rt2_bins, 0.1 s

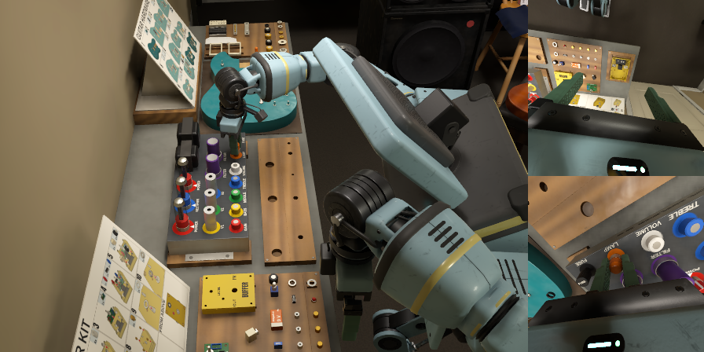R 560 -408 83, 0 0 -100, 17 99 0, 22. L 315 296 360, 0 0 -100, 0 100 0, 110. Base. Camera 404 811 1081, 5 -74 -67, -100 -5 -2

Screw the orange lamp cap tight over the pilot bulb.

0 128 128 125 128 128 124 219 128 128 128 128 128 128 0 128 128 128
